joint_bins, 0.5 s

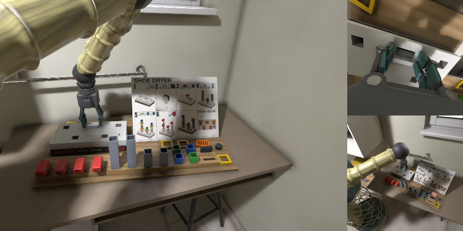R joints 110 11 42 95 -69 -47 39, 737 19 98, 0 -1 -100, 48 -88 1, 58. Torso joints 714. Camera 72 -561 633, 83 24 -51, 32 -95 6

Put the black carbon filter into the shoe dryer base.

149 147 134 139 139 111 113 144 127
